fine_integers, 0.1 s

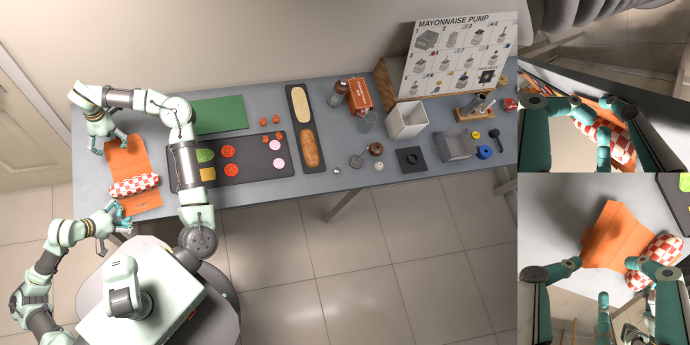R 525 -277 101, -19 10 -98, -87 45 21, 70, tips 0 -43 145, 37 21 146, -37 21 146. L 317 -138 15, -18 -65 -74, 20 71 -67, 9, tips 0 0 147, 16 -10 108, -17 -10 108. Base. Camera -150 -101 1374, 17 -32 -93, -75 -65 9
52466,-27654,10070,15621,-25810,-2743,6995,0,-4315,14525,3706,2149,14576,-3732,2121,14582,31717,-13767,1484,-3815,-28205,10896,926,0,3,14673,1601,-971,10795,-1661,-951,10808,0,0,0

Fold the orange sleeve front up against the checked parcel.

53527,-28118,6407,15699,-25553,-3117,7031,0,-4277,14494,3673,2154,14596,-3762,2145,14587,31745,-13777,1474,-3814,-28200,10896,974,0,5,14678,1609,-980,10787,-1649,-928,10896,-4,-8,4
